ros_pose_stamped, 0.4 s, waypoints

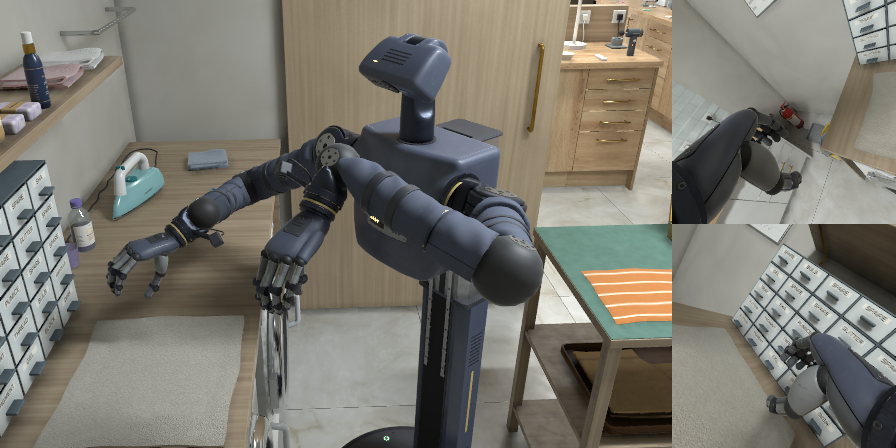R 588 -273 1047, 51 1 -86, 86 3 51, 56, tips 15 12 124, 21 82 125, 4 82 125, -12 83 122, -28 85 109. L 490 157 1218, 12 3 -99, -96 -23 -12, 56, tips 15 -11 124, 21 -82 125, 4 -82 125, -12 -82 122, -27 -85 109. Base. Camera 939 877 1774, -55 -70 -45, -79 62 -1
right_pose: {position: {x: 0.5876, y: -0.2732, z: 1.0465}, orientation: {x: 0.671, y: 0.694, z: 0.186, w: 0.185}}
right_gripper: {position: 0.0555}
right_thumb: {thumb_x: 0.0151, thumb_y: 0.0118, thumb_z: 0.1239}
right_index: {index_x: 0.0207, index_y: 0.0824, index_z: 0.1251}
right_middle: {middle_x: 0.0041, middle_y: 0.0824, middle_z: 0.1252}
right_ring: {ring_x: -0.0124, ring_y: 0.0831, ring_z: 0.1218}
right_little: {little_x: -0.0276, little_y: 0.0851, little_z: 0.1091}
left_pose: {position: {x: 0.4903, y: 0.1570, z: 1.2179}, orientation: {x: -0.785, y: 0.617, z: -0.037, w: 0.049}}
left_gripper: {position: 0.0557}
left_thumb: {thumb_x: 0.0149, thumb_y: -0.0115, thumb_z: 0.1243}
left_index: {index_x: 0.0208, index_y: -0.0820, index_z: 0.1255}
left_middle: {middle_x: 0.0042, middle_y: -0.0824, middle_z: 0.1253}
left_ring: {ring_x: -0.0123, ring_y: -0.0824, ring_z: 0.1217}
left_little: {little_x: -0.0273, little_y: -0.0846, little_z: 0.1091}
base: {forward: 0.0000, left: 0.0000, turn_left: 0.000}

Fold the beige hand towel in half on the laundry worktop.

right_pose: {position: {x: 0.6418, y: -0.2567, z: 1.0223}, orientation: {x: 0.575, y: 0.814, z: 0.069, w: 0.050}}
right_gripper: {position: 0.0556}
right_thumb: {thumb_x: 0.0153, thumb_y: 0.0116, thumb_z: 0.1239}
right_ring: {ring_x: -0.0124, ring_y: 0.0829, ring_z: 0.1218}
right_little: {little_x: -0.0278, little_y: 0.0858, little_z: 0.1087}
left_pose: {position: {x: 0.5181, y: 0.0436, z: 1.1046}, orientation: {x: -0.862, y: 0.506, z: -0.020, w: 0.033}}
left_thumb: {thumb_x: 0.0150, thumb_y: -0.0113, thumb_z: 0.1243}
left_index: {index_x: 0.0207, index_y: -0.0821, index_z: 0.1255}
left_middle: {middle_x: 0.0042, middle_y: -0.0828, middle_z: 0.1253}
left_ring: {ring_x: -0.0123, ring_y: -0.0826, ring_z: 0.1217}
left_little: {little_x: -0.0271, little_y: -0.0839, little_z: 0.1090}
